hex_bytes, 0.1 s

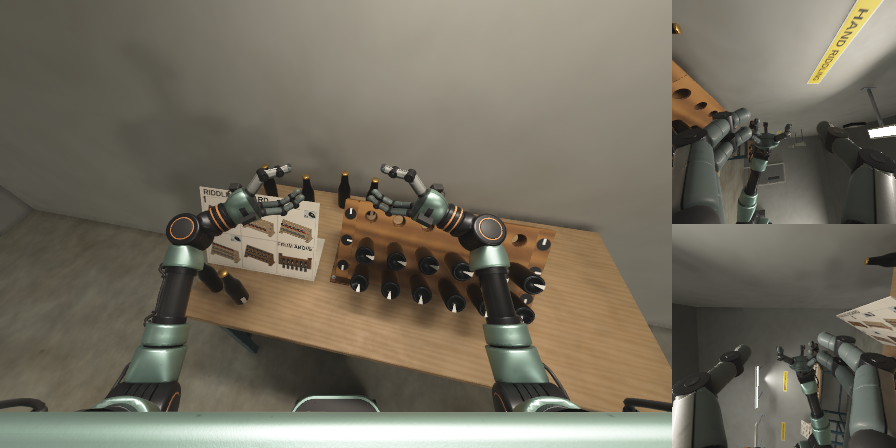R 103 391 422, -87 -17 46, -13 98 12, 73, tips 0 -45 146, 12 45 147, -12 45 147. L -100 391 423, 87 -17 46, -13 -99 -11, 73, tips 0 46 145, 12 -45 147, -12 -44 147. Base. Head 0 52. Camera 862, 0 79 62, 100 0 0

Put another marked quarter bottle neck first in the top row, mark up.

7FE8008048008008006AD8008008008008008008008008008028007FD8008008006A58008008008008008008008008008338CB83A800800
